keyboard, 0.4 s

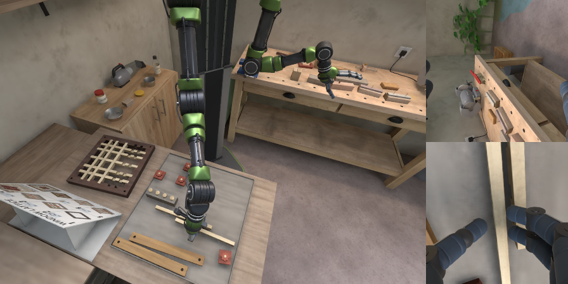R -32 833 269, 4 99 11, 36 -12 92, 19, tips 0 -19 145, 12 18 146, -12 18 146. L 711 565 904, 87 42 -27, -40 91 13, 126, tips 0 75 145, 12 -74 147, -12 -74 147. Base. Camera 882, 3 75 66, 100 -4 0

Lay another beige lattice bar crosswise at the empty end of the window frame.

R> a1 f7 x1
